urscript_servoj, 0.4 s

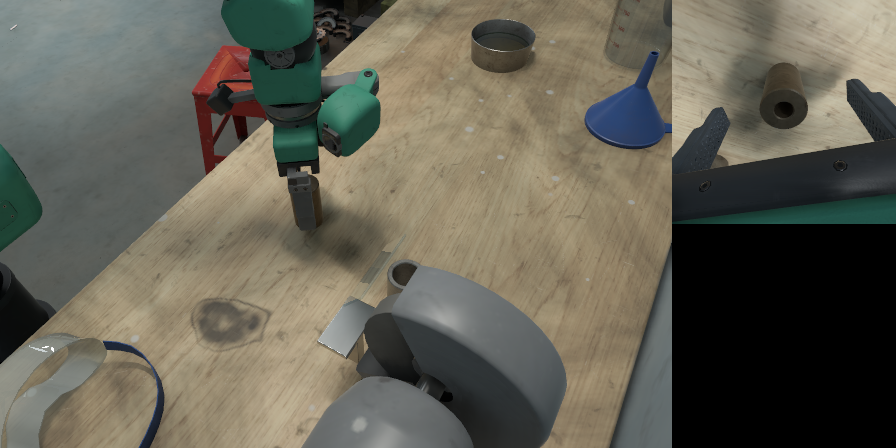R joints 58 15 2 24 -4 14 -3, 312 -472 66, 0 0 -100, 81 59 0, 110. Torso joints 407. Camera -60 -795 550, 52 39 -75, 54 -84 -6
servoj([1.0059, 0.2548, 0.0340, 0.4103, -0.0686, 0.2440, -0.0601])
rq_move(0)
set_torso([0.407])

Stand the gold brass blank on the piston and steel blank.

servoj([1.0048, 0.2758, 0.0340, 0.4137, -0.0707, 0.2186, -0.0570])
